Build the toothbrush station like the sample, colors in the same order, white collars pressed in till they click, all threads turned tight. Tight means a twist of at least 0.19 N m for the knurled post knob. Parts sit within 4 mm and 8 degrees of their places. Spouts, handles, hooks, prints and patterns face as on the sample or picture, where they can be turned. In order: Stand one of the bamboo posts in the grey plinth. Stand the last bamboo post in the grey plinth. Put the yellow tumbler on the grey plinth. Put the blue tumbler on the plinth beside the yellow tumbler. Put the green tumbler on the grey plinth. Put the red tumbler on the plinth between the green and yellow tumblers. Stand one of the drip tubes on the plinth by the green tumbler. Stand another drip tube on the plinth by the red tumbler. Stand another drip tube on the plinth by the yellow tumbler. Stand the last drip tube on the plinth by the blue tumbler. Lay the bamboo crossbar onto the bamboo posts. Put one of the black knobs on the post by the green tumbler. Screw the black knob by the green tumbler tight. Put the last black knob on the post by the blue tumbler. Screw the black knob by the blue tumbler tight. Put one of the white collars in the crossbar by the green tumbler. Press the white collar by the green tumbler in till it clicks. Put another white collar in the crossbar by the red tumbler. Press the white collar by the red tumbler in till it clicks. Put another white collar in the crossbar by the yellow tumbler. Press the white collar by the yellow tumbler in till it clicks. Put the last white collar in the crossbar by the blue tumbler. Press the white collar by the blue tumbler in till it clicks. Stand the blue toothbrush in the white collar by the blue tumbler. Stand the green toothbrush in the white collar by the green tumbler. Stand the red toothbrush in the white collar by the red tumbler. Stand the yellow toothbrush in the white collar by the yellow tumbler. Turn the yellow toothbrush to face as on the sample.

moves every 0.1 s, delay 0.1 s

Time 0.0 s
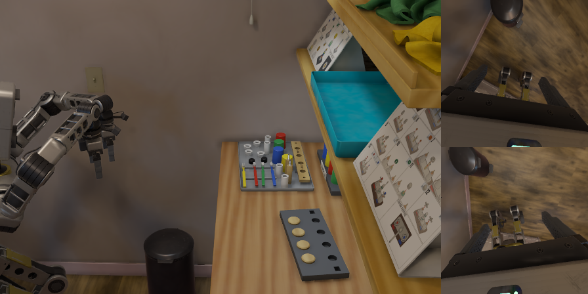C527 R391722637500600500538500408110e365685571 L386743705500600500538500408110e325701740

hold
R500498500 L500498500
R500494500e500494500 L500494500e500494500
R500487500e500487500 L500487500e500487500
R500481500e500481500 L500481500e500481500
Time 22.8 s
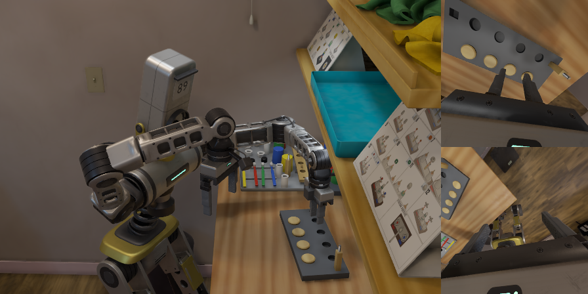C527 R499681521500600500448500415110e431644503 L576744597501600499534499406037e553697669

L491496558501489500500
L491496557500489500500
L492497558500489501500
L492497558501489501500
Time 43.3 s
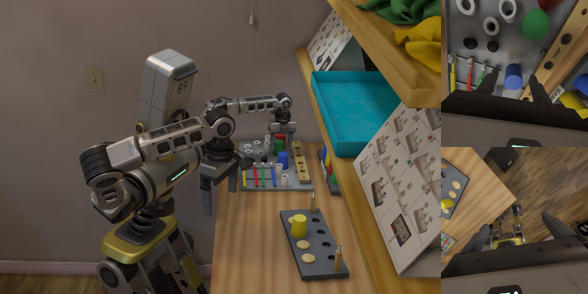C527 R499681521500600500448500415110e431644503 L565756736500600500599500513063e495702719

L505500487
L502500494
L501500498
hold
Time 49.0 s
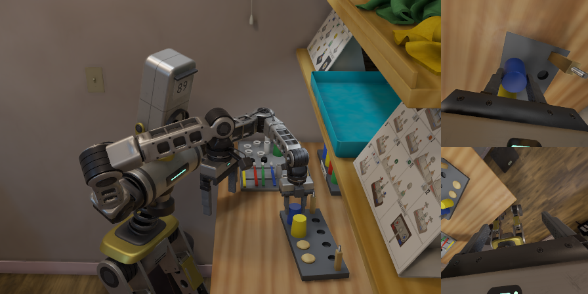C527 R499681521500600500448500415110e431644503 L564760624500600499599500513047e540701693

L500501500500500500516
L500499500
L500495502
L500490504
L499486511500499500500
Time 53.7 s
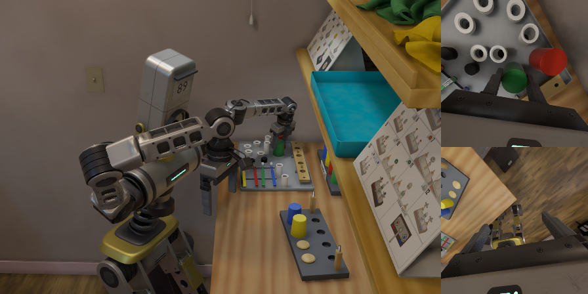C527 R499681521500600500448500415110e431644503 L565766763487598516579500561048e513702713

L502492495
L504486488
L508482479
L512482467e489500505
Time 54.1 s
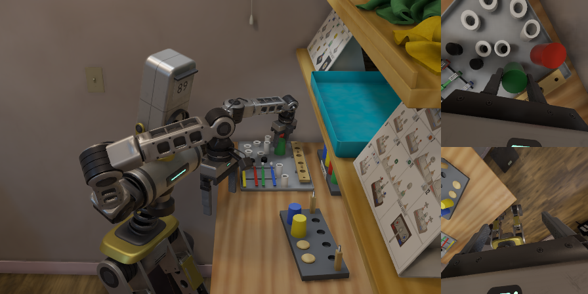C527 R499681521500600500448500415110e431644503 L567759756487598516579500561048e510701714

L516484457e491501503
L518486451e496500501
L518489447e503499499
L519493445e507500498
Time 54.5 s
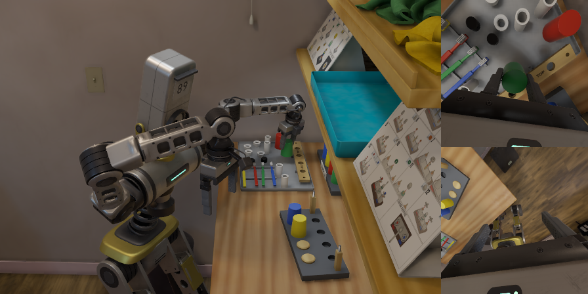C527 R499681521500600500448500415110e431644503 L573754738487598517579500561048e509701715

L519495445e512500496
L519497445e516500494
L519498445e519500492
L519498445
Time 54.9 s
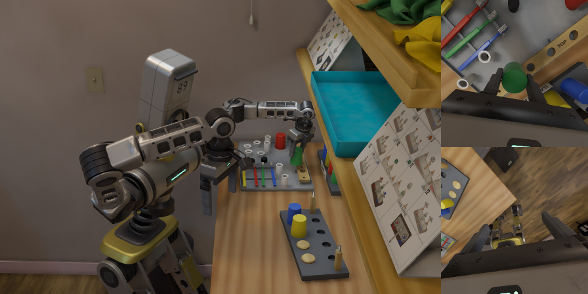C527 R499681521500600500448500415110e431644503 L580753714487598517579500561048e515701712

L519499445
L519500445
L518500445
L518499445
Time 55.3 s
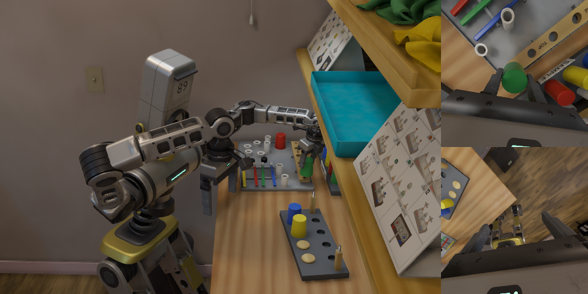C527 R499681521500600500448500415110e431644503 L587752690487598516579500561048e526701706

L517499445
L516499444
L515499444e529497473
Re501501499 L513498444e528496471
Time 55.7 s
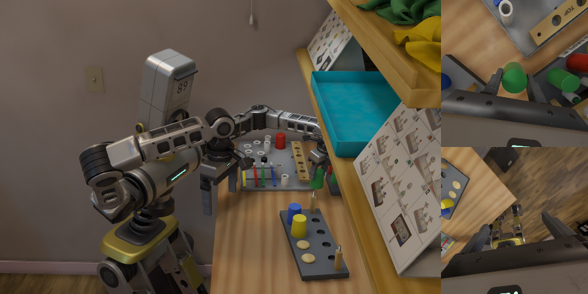C527 R499681521500600500448500415110e431643503 L593752666487598516579500561048e538700695

L511497444
L508496443
L504495442
L498495443
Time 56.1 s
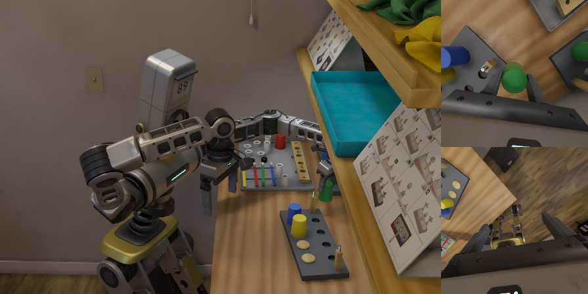C527 R499681521500600500448500415110e431644503 L595751641487598516579500561048e548700680

L493494443
L489495444
L486496444
L483498445
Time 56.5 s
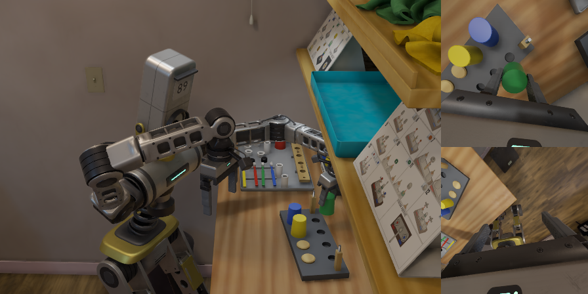C527 R499681521500600500448500415110e431644503 L590748617487598516579500561048e554699666

L480499446
L478500447e507498467
L477501447e506497464
L477503447
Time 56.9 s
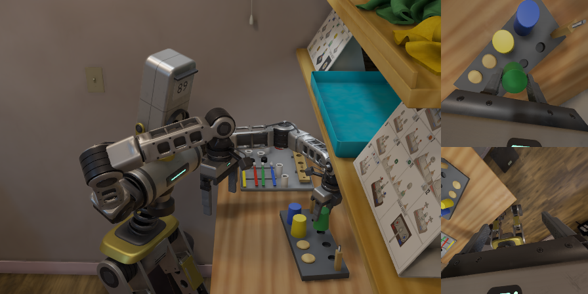C527 R499681521500600500448500415110e431644503 L580748595487598516579500561048e557699651

L477506449
L479510456500500500500
L483514464
L490516477
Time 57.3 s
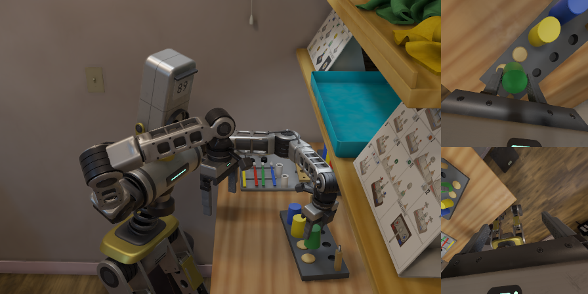C527 R499681521500600500448500415110e431644503 L570752576487598517579500561048e556701636

L495514488
L498508496
L499503499
hold
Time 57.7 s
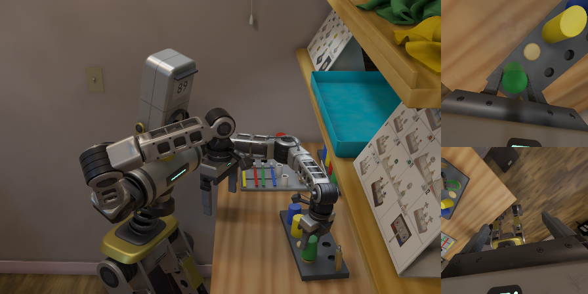C527 R499681521500600500448500415110e431644503 L568756573487598516579500561048e556703633

hold
L500504500
L500508500499500500500
L500510500
L500509500
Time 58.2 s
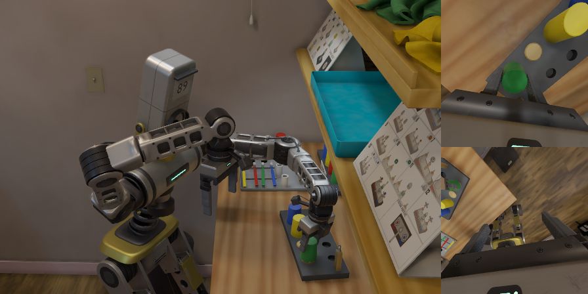C527 R499681521500600500448500415110e431644503 L568759573487598516579501561048e556704634

L500507500
L500505500
hold
hold
hold
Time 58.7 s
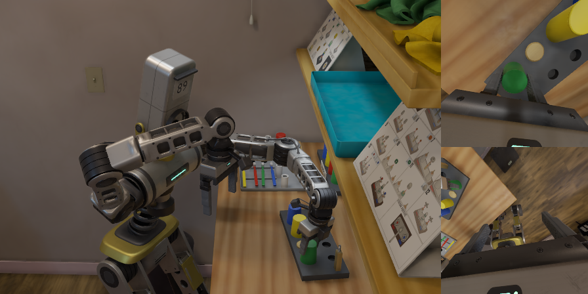C527 R499681521500600500448500415110e431644503 L568761573488598516579500561048e556705634

L500501500500500500516
L500499500
L500493501
L500485503500501500500
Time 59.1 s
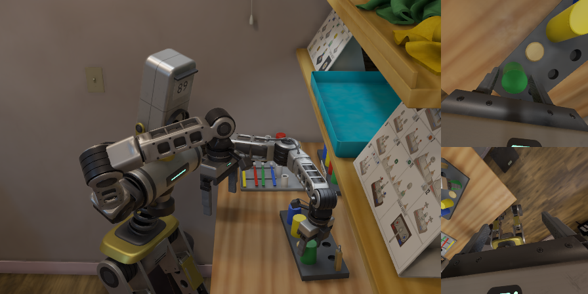C527 R499681521500600500448500415110e431644503 L568760573488598516579500561064e556704634

L499478510500502501500
L499474518501504501500
L498478529502505501500e501486525
L498486538502507501500e500484532
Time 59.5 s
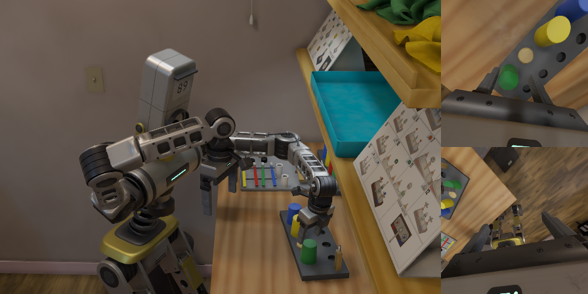C527 R499681521500600500448500415110e431644503 L568750580488598518582500557064e557699641

L498493549502509502500e498489541
L497497556503510502500e494494548
L497499559503510502500e491498549
L497500559503510502500
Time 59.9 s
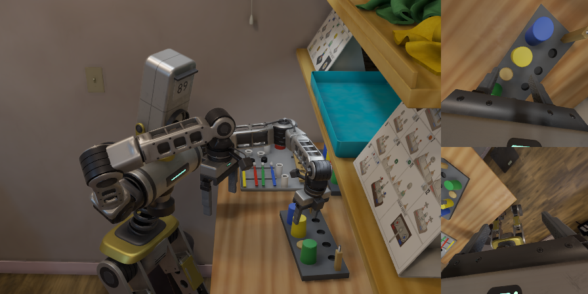C527 R499681521500600500448500415110e431644503 L568749603489597523589500545064e555696660

L498500559503510502500
L498500559504511502500
L498500559504511501500
L498500558503511501500
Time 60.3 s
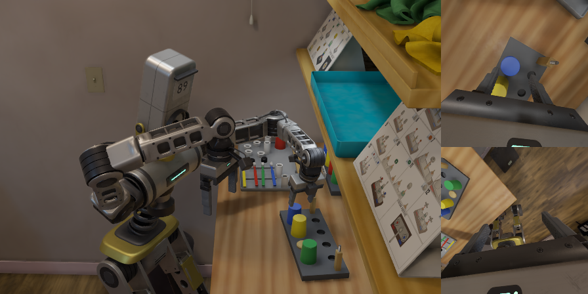C527 R499681521500600500448500415110e431644503 L568748628491595529595500530064e548697680

L497500559504510501500
L498499559504510501500
L498499559504510501500
L498500558503511501500
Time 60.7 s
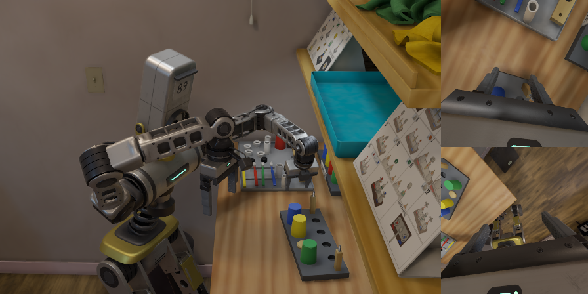C527 R499681521500600500448500415110e431644503 L568748654495594534599500515064e536699697

L498500555503510501500
L499500551503509500500
L499499548504509500500
L498499546503509500500
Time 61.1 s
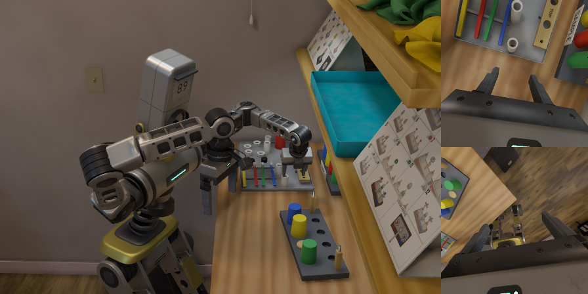C527 R499681521500600500448500415110e431644503 L569748676499592539600500501064e521701709

L499500544503508500500
L499500544503508500500
L499499548503509500500
L499499552503509500500e466504510
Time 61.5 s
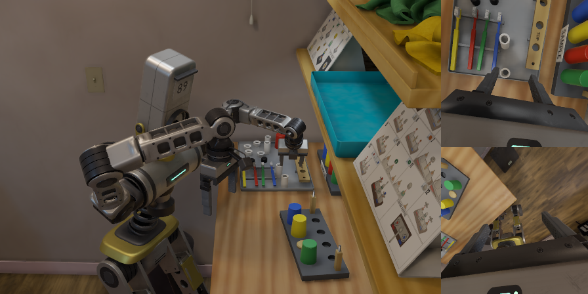C527 R499681521500600500448500415110e431644503 L569748695505591542599500489064e508701715

L498500555504510499500e465505509
L499500557504511499500e467503507
L498499558503511500500e469501505
L498499559503510499500e474501503
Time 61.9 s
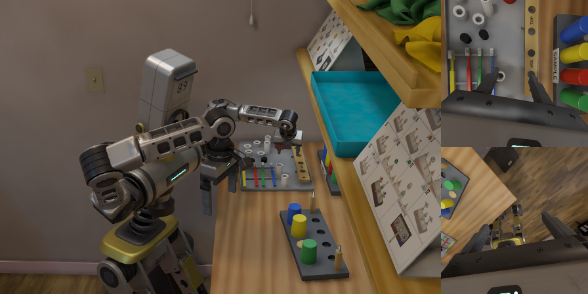C527 R499681521500600500448500415110e431644503 L569748720512589545597500474064e495703719

L499500558504510499500e477500502
L499499558504511499500e481500501
L499499557503511499500e484499501
Re500500500 L499499558503511498500e489501500
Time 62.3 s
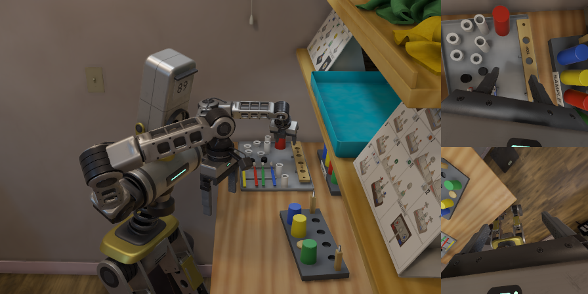C527 R499681521500600500448500415110e431644503 L570748745520586546591500460064e486703720

L499499558503511498500e494503500
L500500557503511498500e500502500
L499503555504511498500e504506500
L500505550503510498500
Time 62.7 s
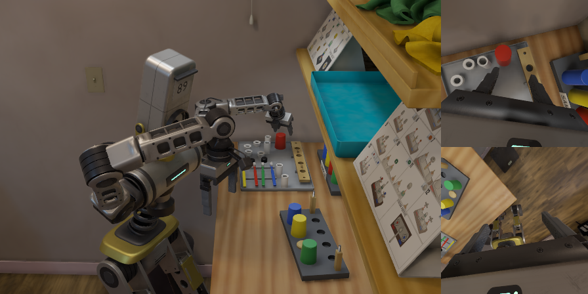C527 R499681521500600500448500415110e431644503 L570748769530584546584500446064e485704720

L501511539502507499500
L502516526502505499500
L502514513501503499500
L501509504
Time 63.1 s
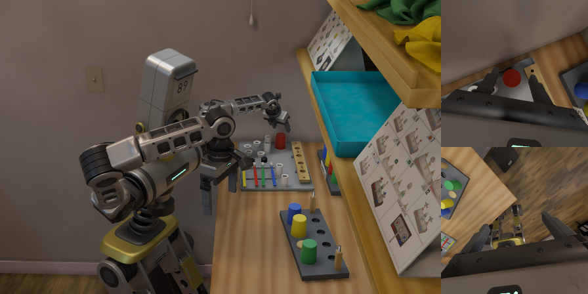C527 R499681521500600500448500415110e431644503 L570753782535582545579500439064e490706719

hold
hold
L500500500
hold
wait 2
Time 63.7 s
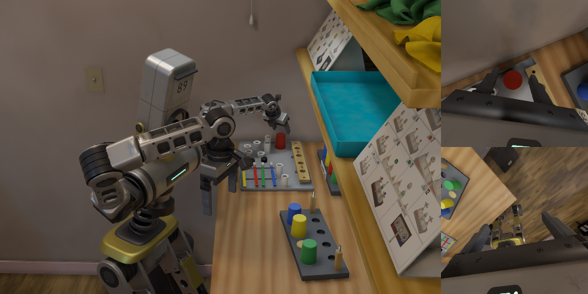C527 R499681521500600500448500415110e431644503 L570754782535582545579500439064e490706719

L500507500
L500515499
L500522499e500508499
L500524500e502509499
